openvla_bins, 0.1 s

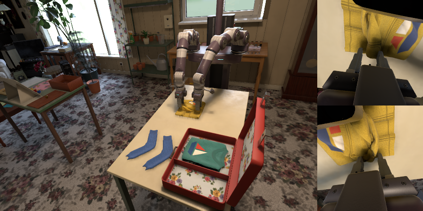R 166 -12 1311, 11 83 55, -45 53 -72, 40. L 287 10 1259, 11 83 54, 44 -53 72, 40. Base. Camera 770, -11 -83 -54

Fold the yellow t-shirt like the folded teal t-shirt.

127 120 125 128 128 128 108 128 121 125 128 128 128 108 128 128 128
